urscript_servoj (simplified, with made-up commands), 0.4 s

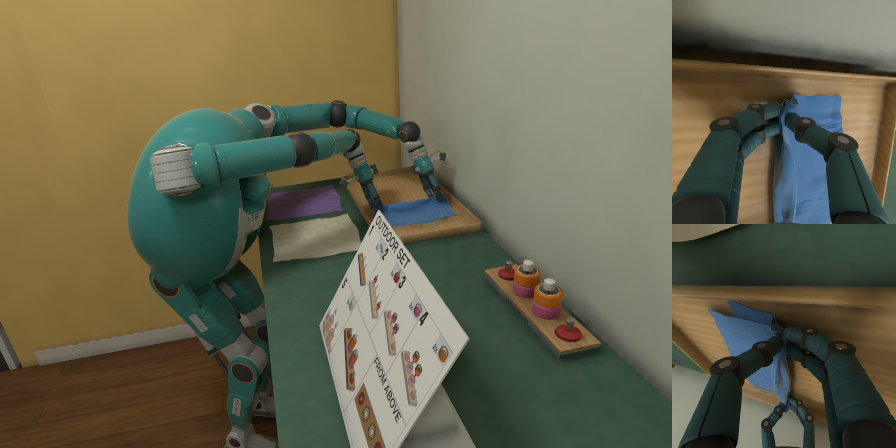R joints 120 -18 -88 42 75 -85 -29, 450 250 30, 39 -16 -91, -37 88 -31, 0, tips 0 -9 144, 12 8 145, -12 8 146. L joints 76 73 -57 86 -98 57 -33, 636 326 33, 40 -18 -90, 36 -87 33, 1, tips 0 8 143, 12 -10 146, -12 -9 145. Torso joints 418. Base. Camera 735 -1154 667, -27 86 -43, 96 25 -9
right: servoj([2.0935, -0.3082, -1.5332, 0.7270, 1.3090, -1.4867, -0.5013])
right: rq_move(255)
right: set_thumb([0.000, -0.009, 0.144])
right: set_index([0.012, 0.008, 0.145])
right: set_middle([-0.012, 0.008, 0.146])
left: servoj([1.3315, 1.2779, -1.0015, 1.5042, -1.7157, 1.0018, -0.5789])
left: rq_move(253)
left: set_thumb([0.000, 0.008, 0.143])
left: set_index([0.012, -0.010, 0.146])
left: set_middle([-0.012, -0.009, 0.145])
set_torso([0.418])
set_base([0.000, 0.000, 0.0000])

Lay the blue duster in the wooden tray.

right: servoj([2.0946, -0.2873, -1.5205, 0.7597, 1.3108, -1.4814, -0.4882])
right: rq_move(214)
right: set_thumb([0.000, -0.022, 0.146])
right: set_index([0.012, 0.020, 0.147])
right: set_middle([-0.012, 0.021, 0.147])
left: servoj([1.3473, 1.2766, -1.0084, 1.5096, -1.7300, 1.0293, -0.5562])
left: rq_move(212)
left: set_thumb([0.000, 0.022, 0.146])
left: set_index([0.012, -0.020, 0.147])
left: set_middle([-0.012, -0.020, 0.147])
